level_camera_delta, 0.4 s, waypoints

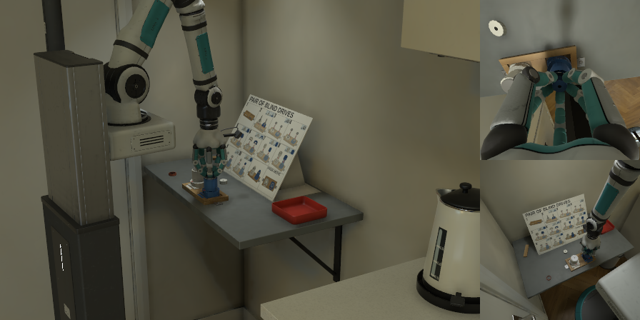R -103 697 2018, 0 100 0, -58 0 -82, 23, tips 0 -21 146, 19 -6 146, 11 15 147, -11 15 146, -18 -6 147. Base. Camera 792, 0 31 95, 100 1 0

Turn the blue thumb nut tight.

R500500500500500500503t500498500i501500500m502501500r500501500l498500500 B500500500
